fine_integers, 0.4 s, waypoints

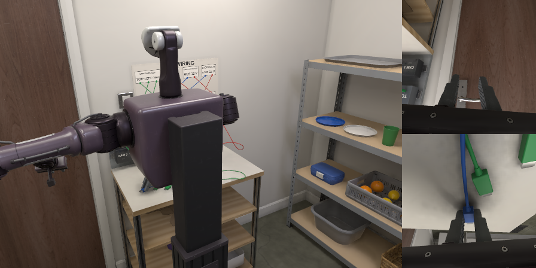R 443 3 21, -14 51 -85, -97 -26 0, 15. L 484 368 210, 74 -18 -65, 23 97 -1, 31. Base. Camera -783 367 792, 81 -46 -36, -50 -87 -2
44272,299,2142,-21701,16636,6199,1472,48446,36790,21021,2588,22639,-1281,3059,0,0,0

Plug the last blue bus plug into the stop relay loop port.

44125,-10330,13734,-18074,19744,5255,0,48415,36755,21057,2594,22637,-1267,3059,0,-7,2
